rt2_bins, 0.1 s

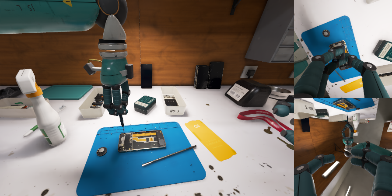R 338 -223 932, 50 87 0, -87 50 -1, 33, tips 0 -26 130, 12 25 131, -12 24 131. L 462 71 865, 1 1 -100, 96 -28 1, 0, tips 0 9 145, 12 -7 147, -12 2 144. Base. Head -1 29. Camera 198 -1 1047, 88 -1 -48, -1 -100 0

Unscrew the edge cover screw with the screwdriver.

0 128 128 128 128 128 128 187 128 128 128 128 128 128 128 128 128 128 127 128 128 128 142 255 128 128 128 128 128 128 128 128 128 128 128 128 128 128
